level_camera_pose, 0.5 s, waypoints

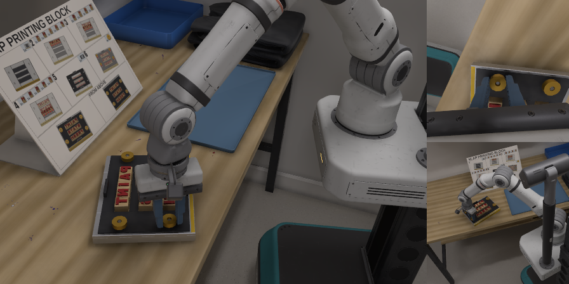R -54 610 591, 0 100 0, -96 0 -28, 26. Camera 655, 3 59 81, 100 -5 0
R487653398500600500404500472026

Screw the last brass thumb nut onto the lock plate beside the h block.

R487653398500600500407500537016
